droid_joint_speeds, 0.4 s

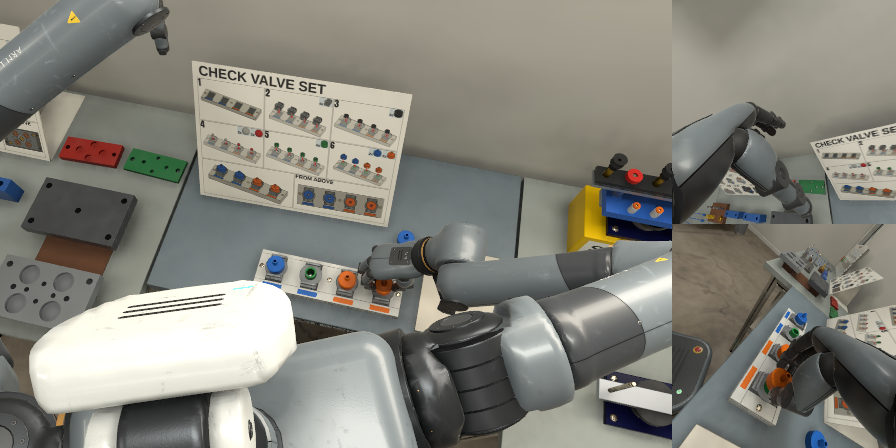R joints 24 97 -82 137 45 -10 -1, 313 -231 73, 0 0 -100, 41 91 0, 26, tips 18 26 123, 26 69 124, 6 68 124, -14 43 56. L joints 84 46 -50 101 62 -97 65, 624 47 506, 0 0 -100, -100 0 0, 96, tips 17 13 122, 29 -106 123, 6 -107 125, -18 -107 121. Torso joints 798. Camera 24 -73 1032, 41 -9 -91, -21 -98 0

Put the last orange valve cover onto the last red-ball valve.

[-0.12, -0.07, 0.07, -0.07, -0.14, 0.01, 0.10, 0.88, 0.000, 0.000, 0.000, 0.000, 0.000, 0.000, 0.000, 0.000, 0.000, 0.000, 0.000, 0.000, 0.00, 0.00, 0.00, 0.00, 0.00, 0.00, 0.00, 0.00, 0.000, 0.000, 0.000, 0.000, 0.000, 0.000, 0.000, 0.000, 0.000, 0.000, 0.000, 0.000, 0.000]
